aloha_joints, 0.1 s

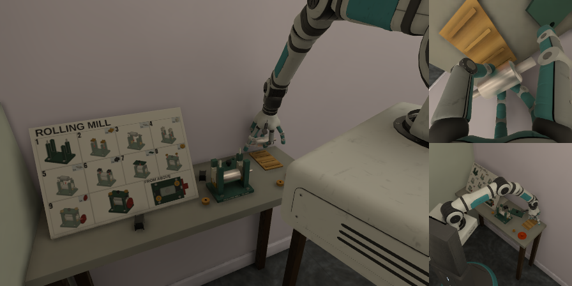R joints 33 73 66 6 28 -19, 658 -366 876, 21 -7 -97, 92 -32 23, 35, tips 0 -28 146, 91 -30 145, 12 21 145, -12 21 145, -89 -29 145. Torso joints 870. Base. Camera 45 405 1364, 68 -57 -46, -64 -77 0
[0.569, 1.277, 1.150, 0.110, 0.492, -0.326, 0.22, 0.000, -0.028, 0.146, 0.091, -0.030, 0.145, 0.012, 0.021, 0.145, -0.012, 0.021, 0.145, -0.089, -0.029, 0.145, 0.870, 0.000, 0.000, 0.000]

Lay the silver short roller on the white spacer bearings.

[0.557, 1.182, 1.247, 0.107, 0.518, -0.300, 0.13, 0.000, 0.003, 0.126, 0.090, -0.030, 0.145, 0.008, -0.004, 0.133, -0.008, -0.005, 0.132, -0.090, -0.029, 0.145, 0.871, 0.000, 0.000, 0.000]
